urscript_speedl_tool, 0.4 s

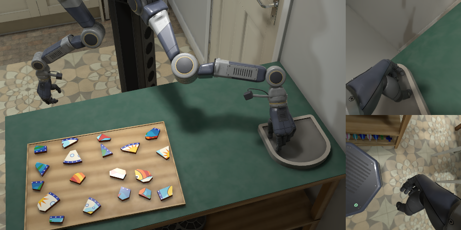R -599 1439 1462, 27 83 49, -40 56 -72, 32, tips 15 23 124, 21 70 125, 4 70 125, -12 70 122, -28 73 109. L 337 1133 908, 0 100 0, -24 0 97, 29, tips 15 -16 124, 14 -78 126, 6 -44 74, -10 -40 66, -22 -39 60. Base. Camera 1984, -1 74 68, 100 2 0

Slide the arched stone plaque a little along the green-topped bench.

speedl(in_tool([0.000, 0.000, 0.000, 0.00, 0.00, 0.00]), a=5) # right
rq_move(171) # right
set_thumb([0.000, 0.000, 0.000]) # right
set_index([0.000, 0.000, 0.000]) # right
set_middle([0.000, 0.000, 0.000]) # right
set_ring([0.000, 0.000, 0.000]) # right
set_little([0.000, 0.000, 0.000]) # right
speedl(in_tool([0.043, 0.000, 0.002, 0.00, 0.00, 0.00]), a=5) # left
rq_move(177) # left
set_thumb([0.000, 0.000, 0.000]) # left
set_index([0.000, 0.000, 0.000]) # left
set_middle([0.000, 0.000, 0.000]) # left
set_ring([0.000, 0.000, 0.000]) # left
set_little([0.000, 0.000, 0.000]) # left
set_base([0.000, 0.000, 0.002])
